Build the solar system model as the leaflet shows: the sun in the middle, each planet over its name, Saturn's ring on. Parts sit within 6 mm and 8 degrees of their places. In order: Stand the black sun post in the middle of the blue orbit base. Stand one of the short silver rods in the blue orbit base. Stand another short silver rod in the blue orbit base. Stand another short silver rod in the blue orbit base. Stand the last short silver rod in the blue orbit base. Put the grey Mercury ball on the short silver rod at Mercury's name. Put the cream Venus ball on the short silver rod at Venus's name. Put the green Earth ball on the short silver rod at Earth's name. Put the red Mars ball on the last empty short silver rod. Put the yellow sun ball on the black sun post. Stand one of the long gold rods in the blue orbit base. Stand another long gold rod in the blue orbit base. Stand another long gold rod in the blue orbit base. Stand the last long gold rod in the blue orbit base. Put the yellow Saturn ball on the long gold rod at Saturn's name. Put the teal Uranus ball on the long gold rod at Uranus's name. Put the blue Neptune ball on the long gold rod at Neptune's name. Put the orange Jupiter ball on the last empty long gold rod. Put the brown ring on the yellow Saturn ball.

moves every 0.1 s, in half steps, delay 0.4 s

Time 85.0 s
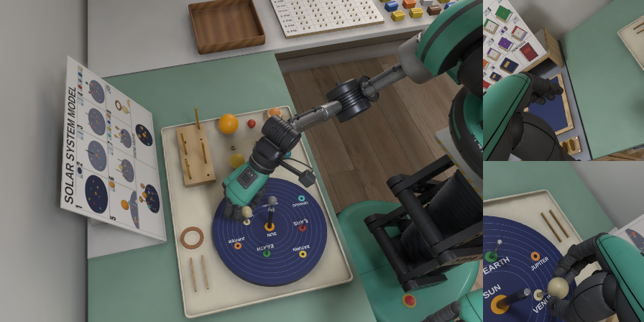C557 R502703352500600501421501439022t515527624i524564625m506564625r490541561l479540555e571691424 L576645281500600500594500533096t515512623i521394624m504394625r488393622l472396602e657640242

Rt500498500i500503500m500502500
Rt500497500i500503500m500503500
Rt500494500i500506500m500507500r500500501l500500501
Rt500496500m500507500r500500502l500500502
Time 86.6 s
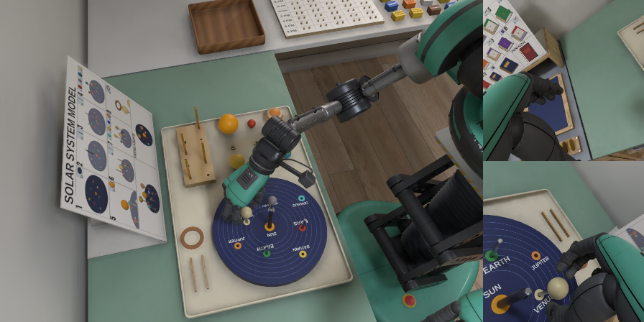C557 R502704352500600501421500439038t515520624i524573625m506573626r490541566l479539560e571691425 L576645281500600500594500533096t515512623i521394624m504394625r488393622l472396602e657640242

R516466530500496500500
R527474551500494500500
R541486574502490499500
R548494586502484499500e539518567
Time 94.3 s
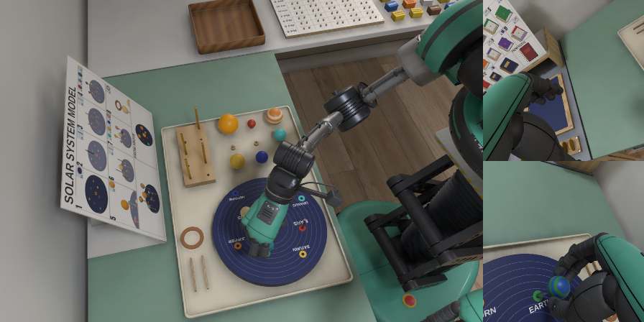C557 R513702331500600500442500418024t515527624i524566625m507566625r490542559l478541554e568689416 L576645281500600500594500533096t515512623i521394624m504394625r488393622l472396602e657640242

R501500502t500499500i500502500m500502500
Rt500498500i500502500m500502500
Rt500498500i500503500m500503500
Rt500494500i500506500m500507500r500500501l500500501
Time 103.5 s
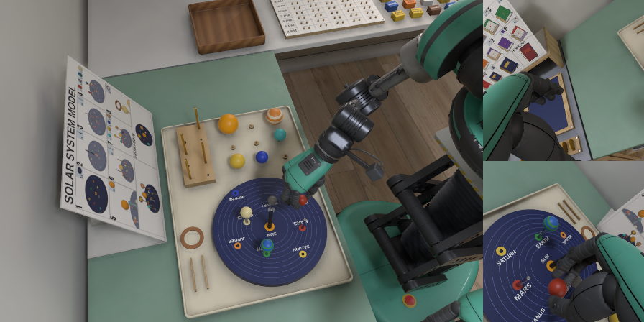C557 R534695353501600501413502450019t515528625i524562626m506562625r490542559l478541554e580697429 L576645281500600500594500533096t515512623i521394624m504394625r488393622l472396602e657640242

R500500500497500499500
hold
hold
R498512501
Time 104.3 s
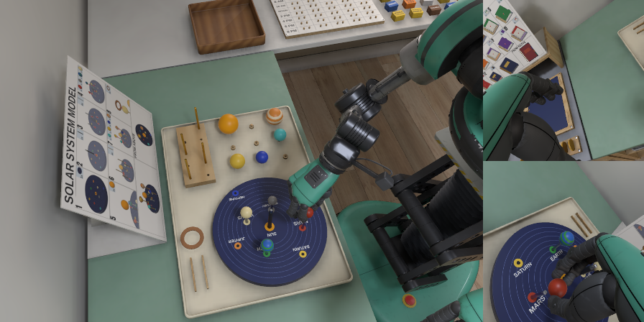C557 R536695347501600500416501445019t515528625i524562626m506562625r490542559l478541554e579697425 L576645281500600500594500533096t515512623i521394624m504394625r488393622l472396602e657640242

R500512500
R500508500
R501508502
hold
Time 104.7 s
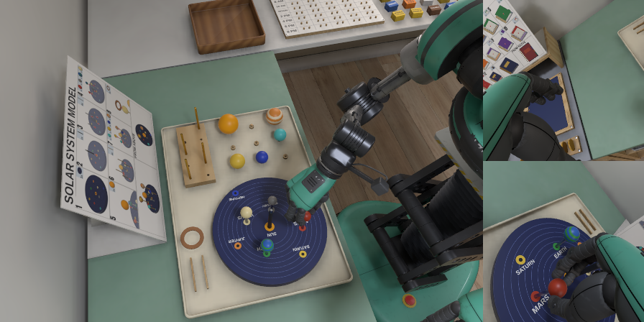C557 R535700347501600500416501445019t515528625i524562626m506562625r490542559l478541554e581698427 L576645281500600500594500533096t515512623i521394624m504394625r488393622l472396602e657640242

R500502500
hold
hold
hold
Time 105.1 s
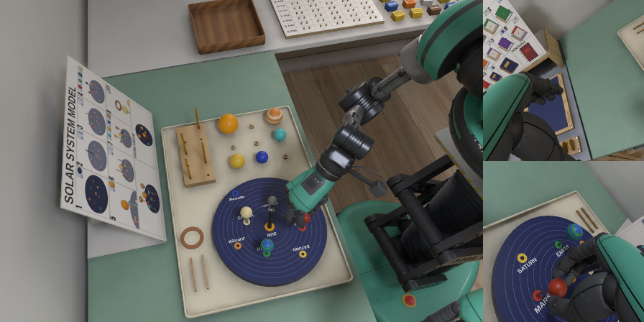C557 R535702347501600500416501445019t515528625i524562626m506562625r490542559l478541554e582698428 L576645281500600500594500533096t515512623i521394624m504394625r487393622l472396602e657640242

R503504501
R503508501
R503508501
R500504500t500505499i499496499
R500502500t500502500i500499500m500499500
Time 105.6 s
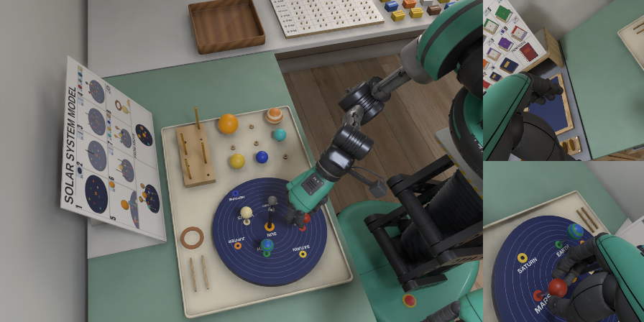C557 R535703347501600500416501445019t515528625i524562626m506562625r490542559l478541554e582699428 L576645281500600500594500533096t515512623i521394624m504394625r488393622l472396602e657640242

Rt500499500i500501500m500501500
Rt500499500i500501500m500502500
Rt500498500i500502500m500503500
Rt500497500i500503500m500503500
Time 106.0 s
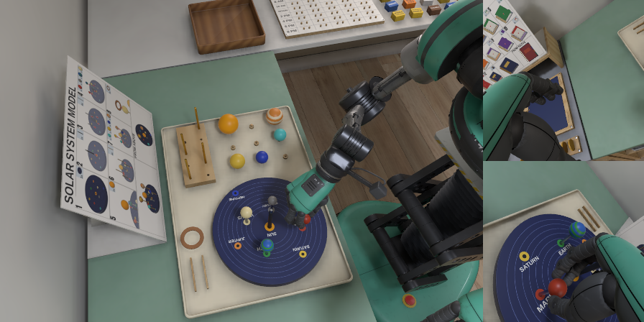C557 R536704347501600500416501445019t515528625i524562626m506562625r490542559l478541554e583699429 L576645281500600500594500533096t515512623i521394624m504394625r488393622l472396602e657640242

Rt500495500i500507500m500506500r500500501l500500501
Rt500495500i500508500m500507500r500499503l500500502
Rr500499505l500500503
Rt500499500i499503499r500499505l500500502
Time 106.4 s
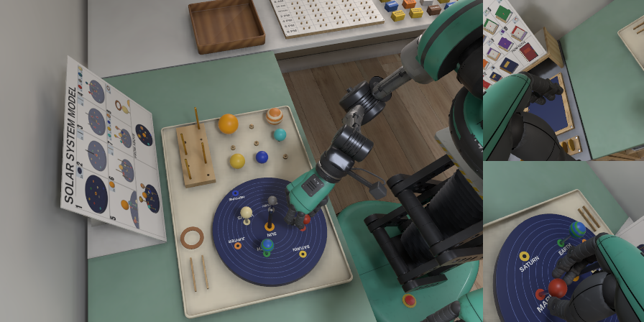C557 R536704347501600500416501445023t515526625i524564626m506565625r490542559l478541554e583699429 L576645281500600500594500533096t515512623i521394624m504394625r488393622l472396602e657640242

Rr500499503l500500502
Rr500500502
hold
Rl501498502
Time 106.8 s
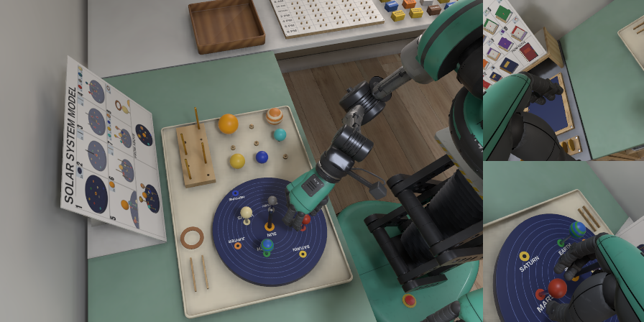C557 R536704347501600500416501445036t515521625i524572626m506572625r490541563l478541556e583699429 L576645281500600500594500533096t515512623i521394624m504394625r488393622l472396602e657640242

hold
Ri500499500
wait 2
R500484500t500495500i500505500m500505500
R501466502t500489500i500511500m500511500
R497446507t501484500i500516500m500515500e471484487
R492440514i500513500m500513500
R479442534500502500500
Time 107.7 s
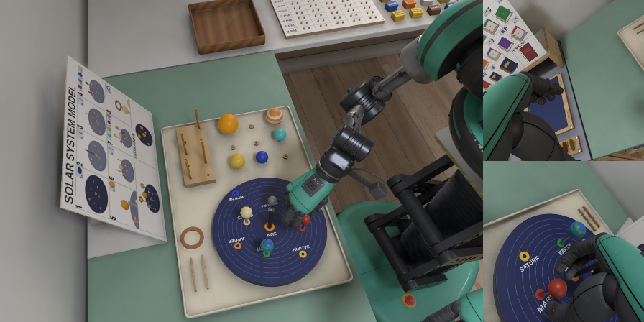C557 R536704347501600500416501445036t515522625i523571625m506572625r490540566l479539559e583699429 L576645281500600500594500533096t515512623i521394624m504394625r488393622l472396602e657640242

R468452555500504500500
R454468578502508499500
R445480593502508499500t500499500
R441494602500510500500
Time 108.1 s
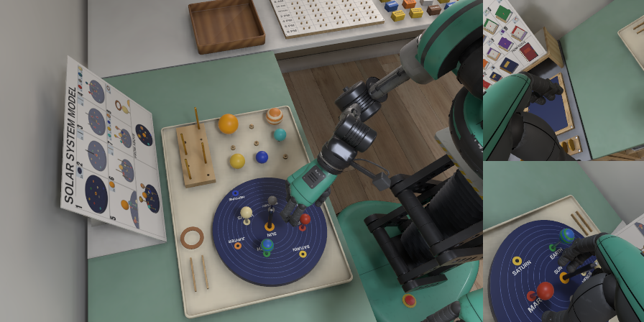C557 R535695349501600500416501445064t515507625i523587625m506586626r490540566l479539559e578696427 L576645281500600500594500533096t515512623i521394624m504394625r488393622l472396602e657640242

R440502605500510500500
R439508603501510502500
R439510603501510502500
R441514602501512502500
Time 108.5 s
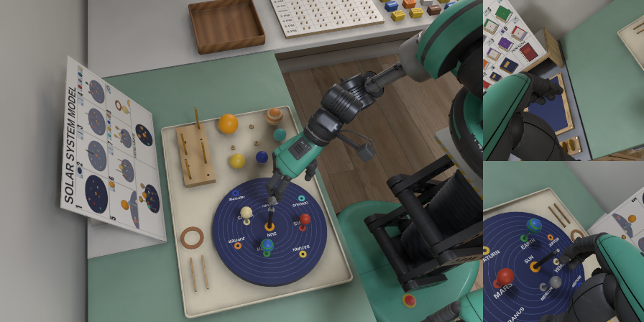C557 R527688363501600500414501449070t515505625i523589625m506590626r490540566l479539559e576694433 L576645281500600500594500533096t515512623i521394624m504394625r488393622l472396602e657640242

R441518602500512500500
R441520602500510500500
R441520602500510500500
R440522601501510502500
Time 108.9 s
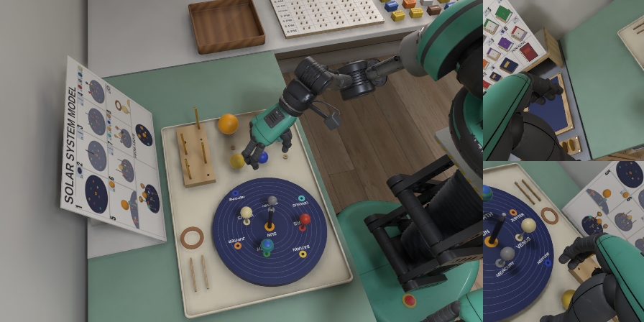C557 R515689384501600500411501455071t515504625i523589625m506590626r490540566l479539559e580692445 L576645281500600500594500533096t515512623i521394624m504394625r488393622l472396602e657640242

R443526598503510501500
R449526588503508501500
R458526573
R470526551
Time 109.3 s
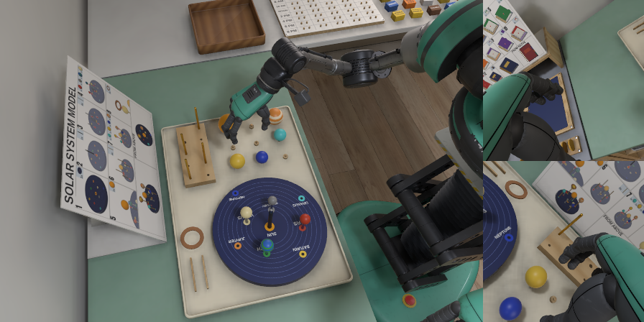C557 R503693404501600500408501462071t515504625i523589625m506590626r490540566l479539559e583690453 L576645281500600500594500533096t515512623i521394624m504394625r488393622l472396602e657640242

R482524532501502502500
R492514514
R498504504
hold
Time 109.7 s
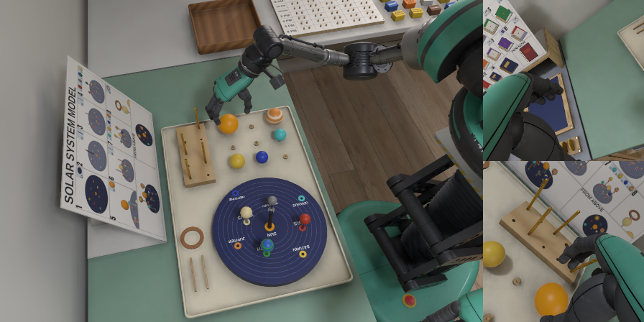C557 R493698422501600500406501466071t515504625i523589625m506590626r490540566l479539559e584688458 L576645281500600500594500533096t515512623i521394624m504394625r488393622l472396602e657640242

hold
hold
hold
hold
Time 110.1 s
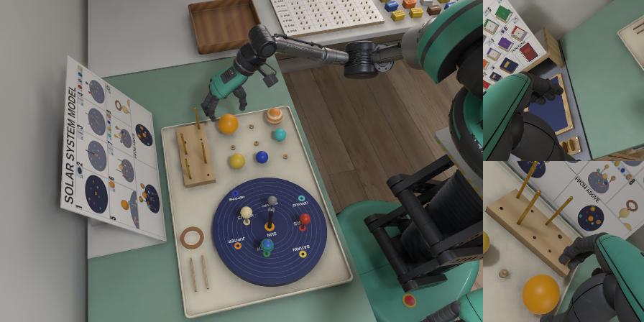C557 R491701427501600501406501467071t515504625i523589625m506590626r490540566l479539559e585688459 L576645281500600500594500533096t515512623i521394624m504394625r488393622l472396602e657640242

R501500497
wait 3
R500510500
R500522500
R501532502
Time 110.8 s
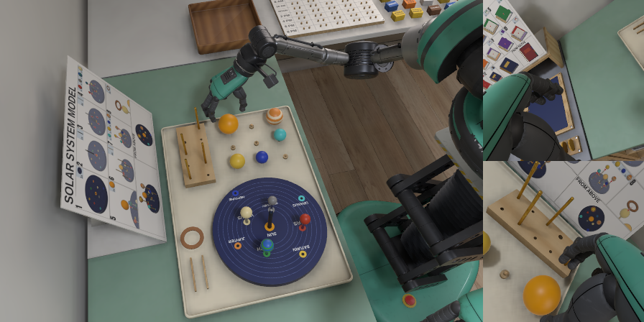C557 R491701426501600501406501467071t515504625i523589625m506590626r490540566l479539559e585688458 L576645281500600500594500533096t515512623i521394624m504394625r488393622l472396602e657640242

R499534503
R499534503
R500532500t500501500i500497500m500497500
R502530499t500503500i500494500m500495500
R502524499
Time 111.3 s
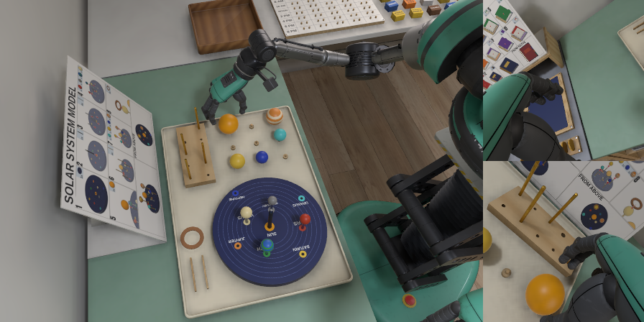C557 R491705426501600501406501467071t515504625i523589625m506590626r490540566l479539559e586689458 L576645281500600500594500533096t515512623i521394624m504394625r487393622l472396602e657640242

R500514500t500503500i500495500m500495500
Rt500503500i500495500m500495500
Ri500495500m500495500
Rt499503500i500495500m500495500
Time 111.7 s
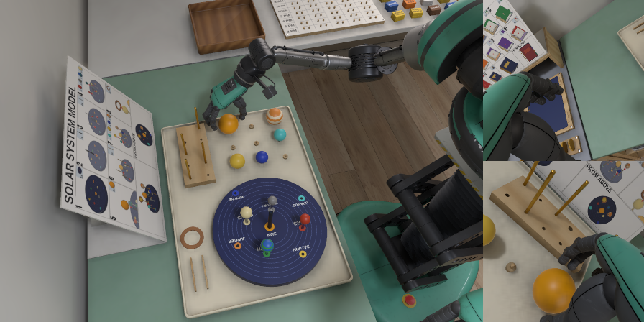C557 R491712426501600501406501467067t515505625i523586625m506587626r490540566l479539559e589691458 L576645281500600500594500533096t515512623i521394624m504394625r488393622l472396602e657640242

Rt499503500i500495500m500495500
Rt500504500i500495500m500495500
Rt500499500i500501500m500494500
R500494500t500503500i500499500m500498499
